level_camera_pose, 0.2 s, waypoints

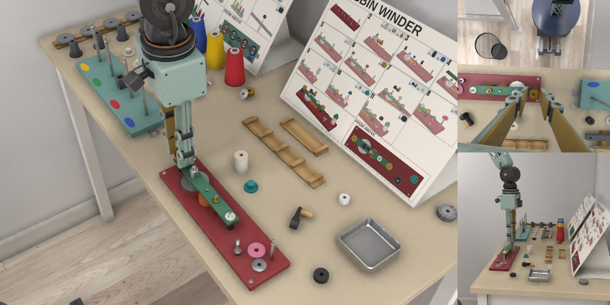R -105 707 712, 0 100 0, -48 0 88, 34. Camera 1602, -1 71 70, 100 1 0
R474677428500600500452500588034

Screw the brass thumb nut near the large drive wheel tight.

R474677428500600500436500576034
